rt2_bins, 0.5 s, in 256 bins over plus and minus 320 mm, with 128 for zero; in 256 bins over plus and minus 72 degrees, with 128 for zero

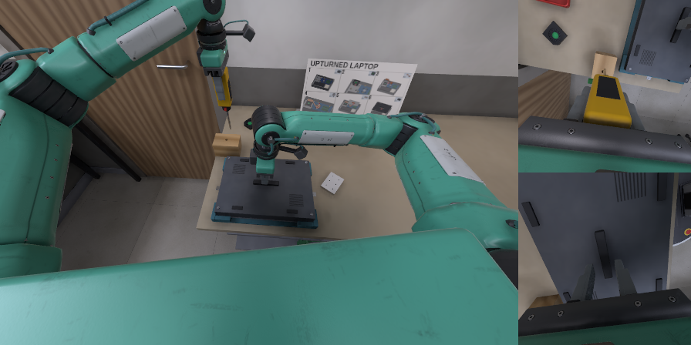R 435 -60 98, 0 0 -100, -98 18 0, 31. L 647 51 273, 0 -2 -100, -99 16 0, 42. Base. Camera 128 -8 573, 56 -6 -83, -10 -99 0

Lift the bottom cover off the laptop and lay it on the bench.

0 128 127 122 129 128 129 183 128 128 128 128 128 128 182 128 128 128
